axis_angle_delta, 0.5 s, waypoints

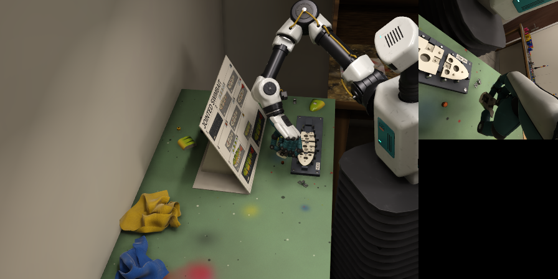R 354 -181 79, 31 21 -93, -58 82 -1, 16, tips 17 24 107, 17 67 108, 6 43 68, -10 41 61, -22 40 54. Base. Camera 952 1013 1226, -22 -75 -63, -95 32 -5

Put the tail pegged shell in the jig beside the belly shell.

position: -2.3 0.5 1.3; rotation: -0.02 0.04 1.00 10.1; gripper: 1.3; thumb: 0.0 0.1 -0.1; index: 0.0 -0.3 -0.1; middle: 0.0 0.0 0.1; ring: 0.0 0.0 0.0; little: 0.0 0.0 0.0
base: 0.0 0.0 0.0
